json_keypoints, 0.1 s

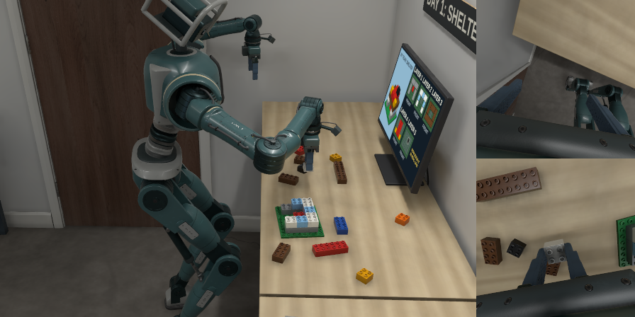R 427 -217 81, 1 0 -100, -13 -99 0, 31. L 332 398 202, 1 0 -100, 0 -100 0, 110. Base. Camera 3 -1720 934, 11 87 -47, 99 -13 -1
{"right": {"points": [425.8, -217.2, 200.8, 430.3, -191.7, 80.9, 423.6, -241.8, 80.7]}, "left": {"points": [331.1, 398.3, 321.6, 331.8, 333.4, 201.6, 331.8, 463.4, 201.7]}, "base": [0.0, 0.0, 0.000]}

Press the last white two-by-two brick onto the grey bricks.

{"right": {"points": [397.1, -260.3, 204.8, 398.3, -251.0, 84.8, 395.9, -270.9, 84.9]}, "left": {"points": [331.0, 398.1, 321.7, 331.8, 333.4, 201.6, 331.8, 463.4, 201.9]}, "base": [-0.1, 0.0, 0.000]}
